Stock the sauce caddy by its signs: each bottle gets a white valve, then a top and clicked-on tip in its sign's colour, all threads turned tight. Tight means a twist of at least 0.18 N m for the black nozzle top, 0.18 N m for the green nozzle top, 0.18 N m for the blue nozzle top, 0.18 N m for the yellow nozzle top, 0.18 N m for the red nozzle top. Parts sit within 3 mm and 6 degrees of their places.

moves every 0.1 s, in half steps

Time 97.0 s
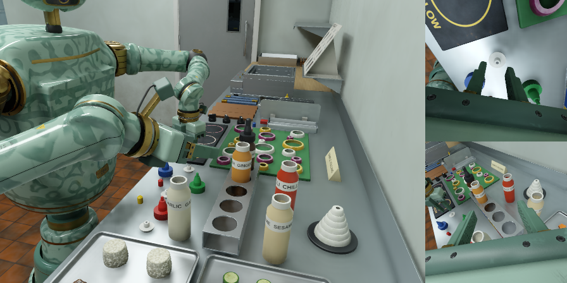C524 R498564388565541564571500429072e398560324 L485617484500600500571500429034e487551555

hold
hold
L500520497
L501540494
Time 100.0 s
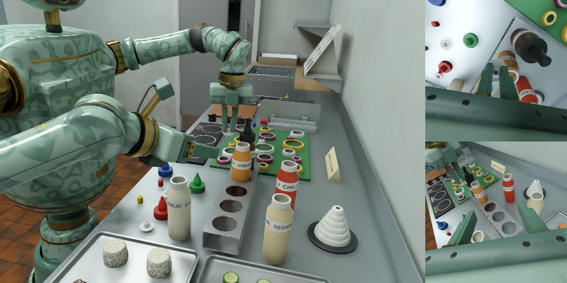C524 R498564388565541564571500429072e398560324 L517581456499600500600501507013e495526524

L558480451500464497500
L539504465499476498500
L518526484499488498500
L508526497
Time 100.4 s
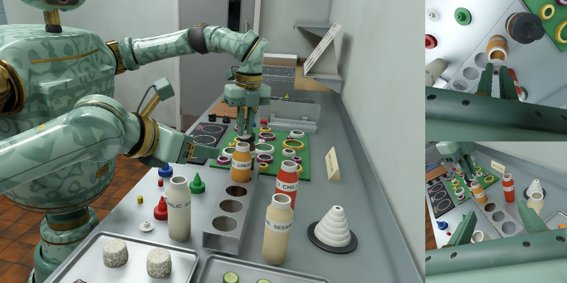C524 R498564388565541564571500429072e398560324 L526581448500600500597500525013e495527514

hold
hold
hold
L494504509
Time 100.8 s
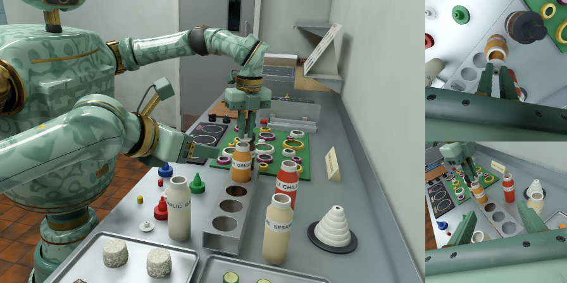C524 R498564388565541564571500429072e398560324 L526583448500600500597500526013e495527513

L492510516
L494516515
L498518507
L500520500
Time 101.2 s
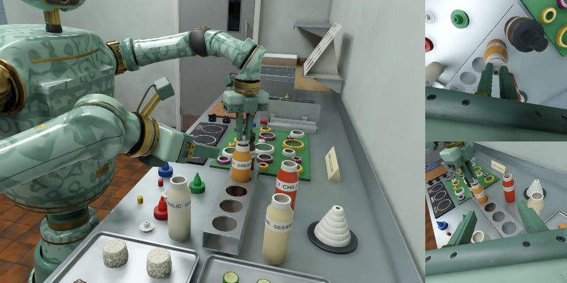C524 R498564388565541564571500429072e398560324 L526586451500600500597500526013e496529516

L499520498
hold
L498504501
hold
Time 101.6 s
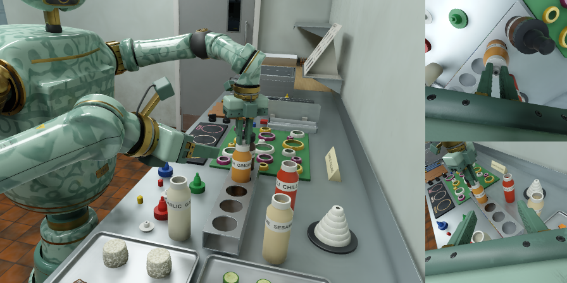C524 R498564388565541564571500429072e398560324 L525588450500600500597500526013e496530516

hold
Re499490498
Re496474495
Re495462494
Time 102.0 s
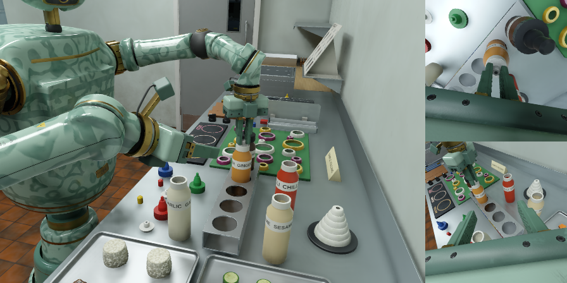C524 R498564388565541564571500429072e398557324 L525588450500600500597500526013e496530516

Re495460494
Re496462495
Re498464497
Re495466496
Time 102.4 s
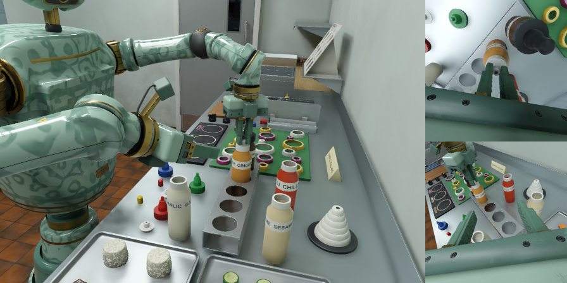C524 R498564388565540564571500429072e397549323 L525588450500600500597500526013e496530516

Re499468498
Re499470498
Re500470500
R498500501e497470500
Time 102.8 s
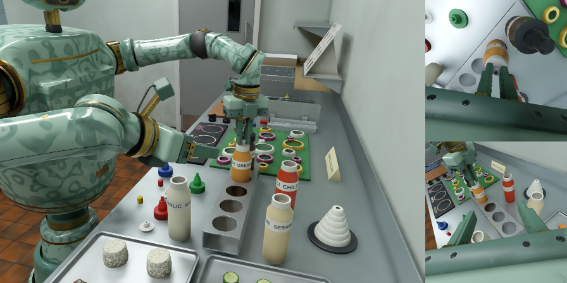C524 R498564388565540564570500429072e397543322 L525588450500600500597500526013e496530516

Re501468502
Re500472500
hold
hold
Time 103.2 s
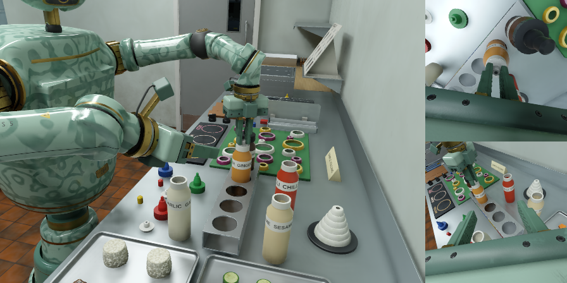C524 R498564388565540564570500429072e397538323 L525588450500600500597500526013e496530516

hold
hold
L498502501501500502517
hold
L500500500500500500500
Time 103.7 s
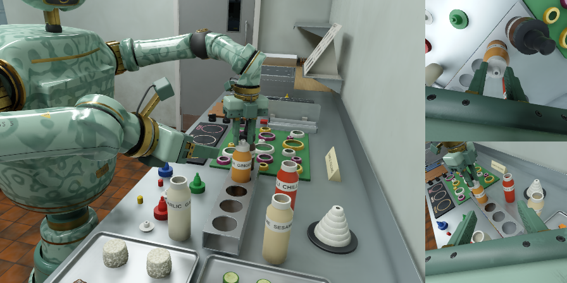C524 R498564388565540564571500429072e397538323 L525589451500600500597500526030e496530516

hold
R498500501500492500500 L498488501
R497502502498478501500 L496466501
R494500502500468500500 L472466503500494500500
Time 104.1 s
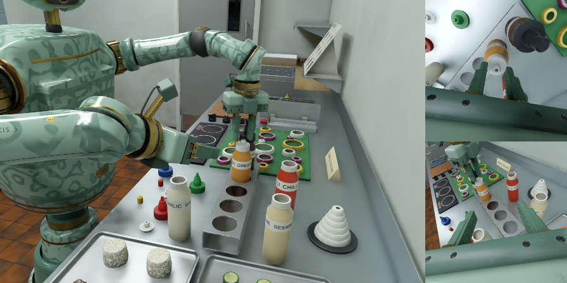C524 R498564388558541570577500437072e398539323 L525584451500600500597500526030e496529516

R491500504500464500500 L434494510500488500500
R491500504500464500500 L408524515500484500538
R491500504500462500500 L399536517500482500500
R491500502501462502500 L404548516501480502500
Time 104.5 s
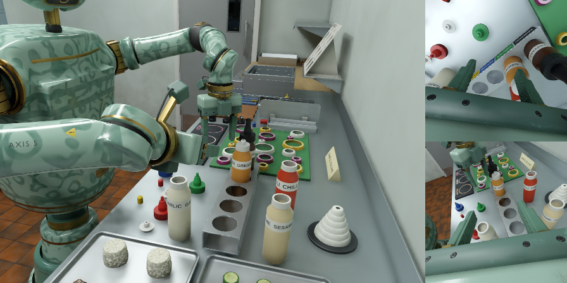C524 R496564388537541583592500460072e405541324 L506589453501600500593499537068e495526523

R491502502500466500500 L414564513500482503500
R494500502500474500500 L432580509500484503500
L455592507500486503500
R498500501 L475590504500490500500
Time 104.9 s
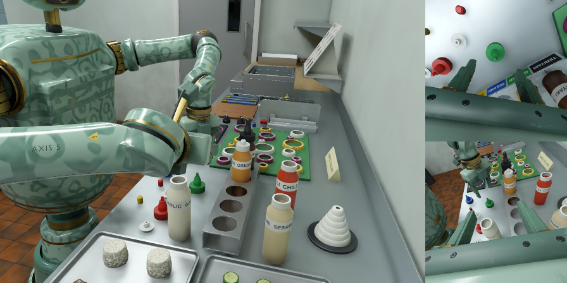C524 R495565389523541588597501474072e411541326 L494607455500600500588500548068e496532524

L488574501500494500500
L496546501
L500520500
hold
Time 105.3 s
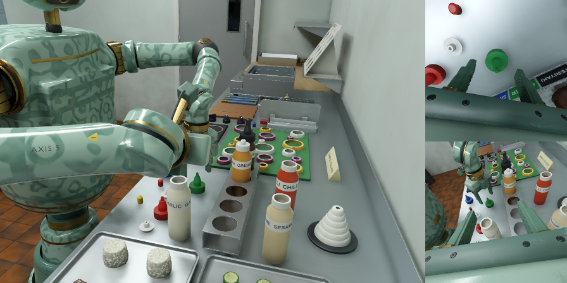C524 R495565389524541588596501474072e411541326 L493616455500600500587500549068e497539523

hold
hold
L502516499500498500500
L503534498
L502540499
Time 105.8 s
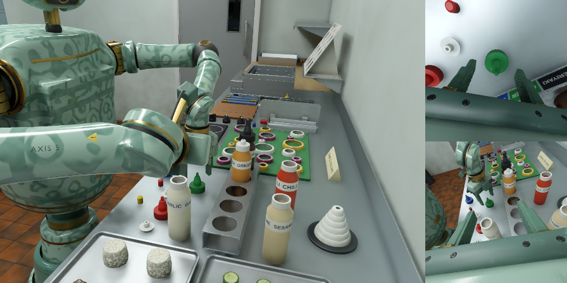C524 R495565389524541588596501474072e411541326 L494619454500600500586500550068e497541522

L502540499
L500536500
L498532501
L498518501
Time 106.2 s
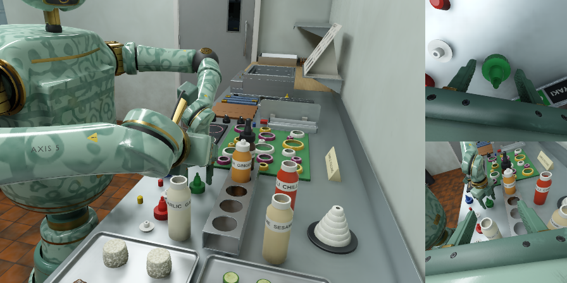C524 R495565389524541588596501474072e411541326 L494627454500600500587500550068e497546521

L500506500
hold
L500498500500500500469
hold
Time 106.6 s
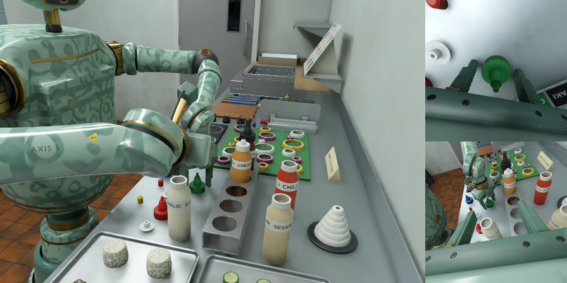C524 R495565389524541588596501474072e411541326 L494628454500600500587500550049e497547521

hold
L498500501
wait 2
L498472501500488500500
L500442500500476500500
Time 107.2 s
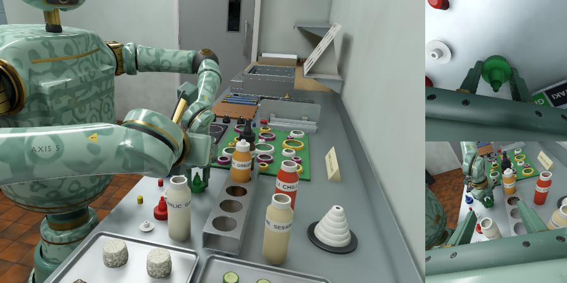C524 R495565389524541588596501474072e411541326 L494626454500600500585500553046e497546521

L500420500500468500500
L500412500500464500500
L501412502500462500500
L506418501501462502500
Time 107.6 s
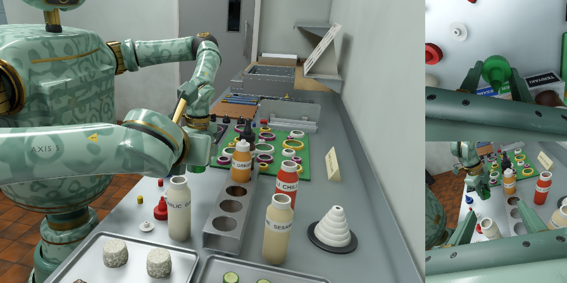C524 R495565389524541588596501474072e411541326 L494608454501600500569500573046e496532523

L513428500501462502500
L519436498500462500500
L524446499500462500500
R501500504 L527454499500462500500
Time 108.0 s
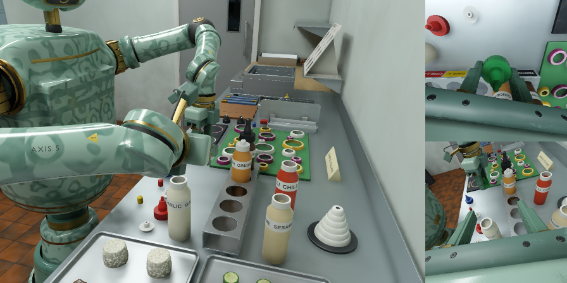C524 R495565389524541588596501474072e411541326 L498595454500600500545500589046e493521524

R511512521 L532460498500462500500
R521526544 L534464499500462500500
R534540567e553510520 L539470498500462500500
R543548583e563514527 L542474498500460500500
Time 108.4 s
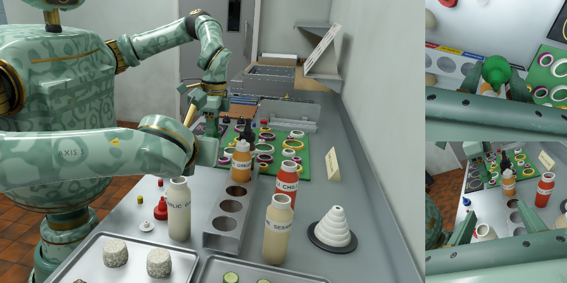C524 R499570397523541588597501474072e417543328 L505587454500600500519500598046e492516523

R547552588e568520533 L542476498502462499500
R547552588e570524539 L543478497502462499500
R547554588e570528545 L546480498500462500500
R547554588e566530550 L546482498500462500500
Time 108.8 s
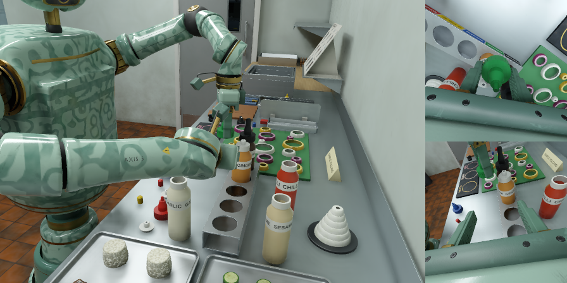C524 R509581415523541588597501474072e432548336 L515582453500600500490500600046e491513520

R546554590e567532557 L546482498500462500500
R545554589e563534563 L544482499499462498500
R544556584e558538566 L544486499499462498500
R540558575502502499500e548540566 L542494498500464500500e504516482
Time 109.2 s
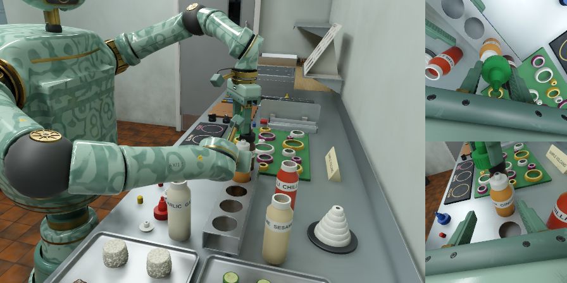C524 R519593434523541588597501474072e446555349 L525579453500600499463500593046e490512515

R526556551 L530512497502474499500e510528490
R513550523 L516528498500484497500e509524496
R505530506 L504522499
L500506500500498500500
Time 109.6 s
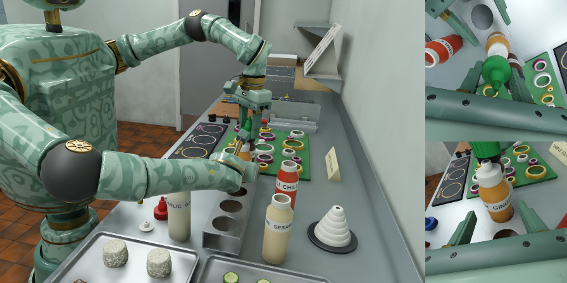C524 R523603441524540588597501474072e450562357 L529583453500600500450500587046e492517514

hold
hold
R504508512 L491506494
R511516527 L483510491
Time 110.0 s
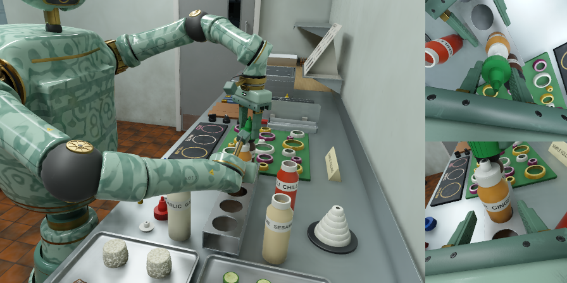C524 R523604442524541588596500474072e450562358 L529583452500600500450500587046e492517513

R511520537 L481510492
R511518537 L484510495
R508516534 L489512496
R507512530 L495514496
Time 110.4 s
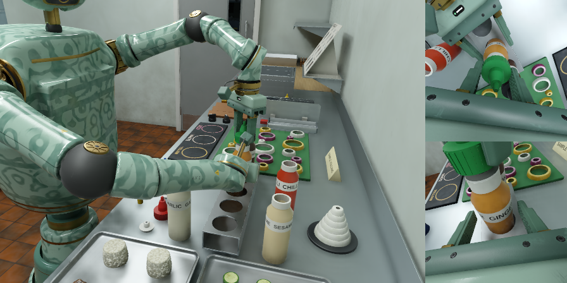C524 R526608450524541588597501474072e453565365 L526586451500600500450500587046e492517513

R503506518 L497516500
R500502507 L498516501
hold
hold
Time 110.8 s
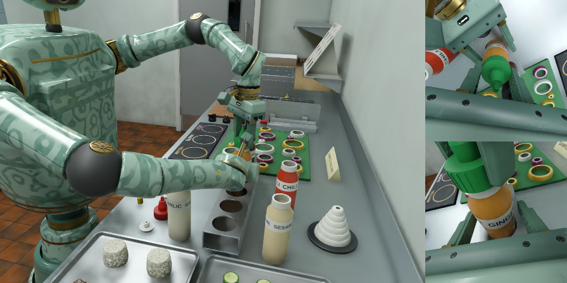C524 R526609452524541588596500474072e454566367 L526589451500600500450500587046e493519513

hold
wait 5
R500498500500500500475 L497506500500500500504
L497512500500508500500
L500510500500544500500
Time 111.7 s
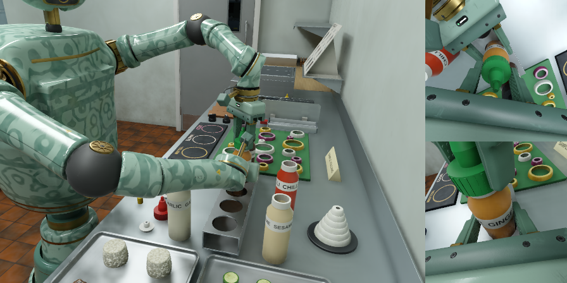C524 R526609452524541588596501474053e454566367 L525590451500600500452500588046e493520513

L500502500500584500500
L500502500500604500500
R497498500500500500494 L498502501500610500500
L498502501499610498500
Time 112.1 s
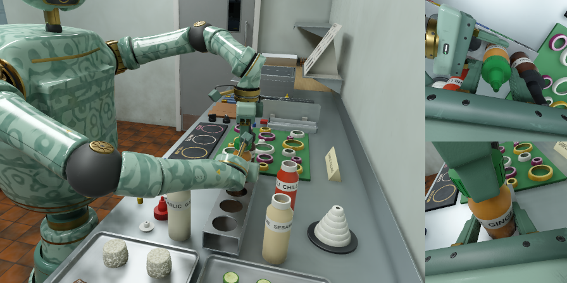C524 R526609452524541588596500474052e454566367 L525590451500600500518500598046e495526515

L498502501499610498500
L500502500500610500500
L500502500500610500500
L500502500500612500500
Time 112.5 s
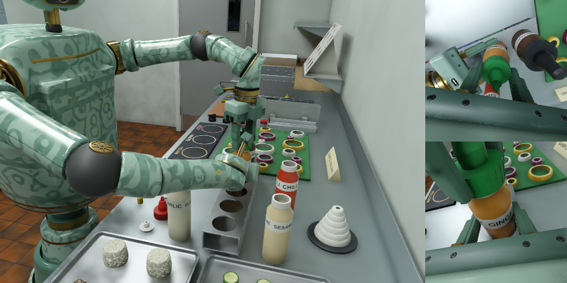C524 R526609452524541588596501473052e454566367 L525590450500600500582500557046e496533516

L501502502499612498500
L501502502499608498500
L501502502499608498500
L500502500499610498500
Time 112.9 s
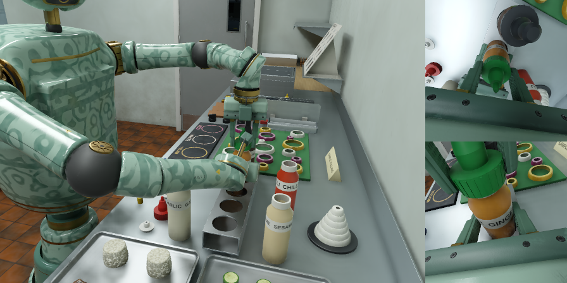C524 R526609452524541588596500473052e454566367 L525590451500600500598500481046e497539517

L501502502499612498500
L500502500499610498500
L501502502499608498500
L500502500499608498500
